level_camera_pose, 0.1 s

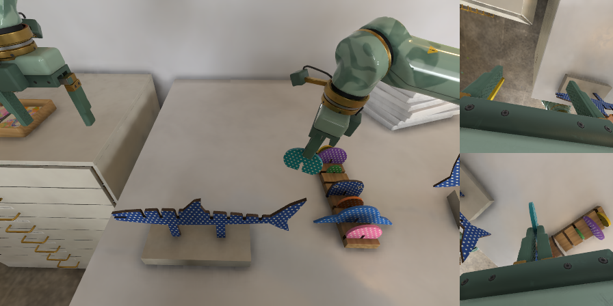R 171 319 344, -15 99 8, 44 0 90, 5. L -328 237 347, 0 100 0, 100 0 0, 110. Base. Head 0 43. Camera 486, 0 69 73, 100 0 0
R543580336485599508544500590005 L418559337500600500600500500110 B500500500 E500500

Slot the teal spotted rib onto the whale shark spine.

R530578333487599510559500580000
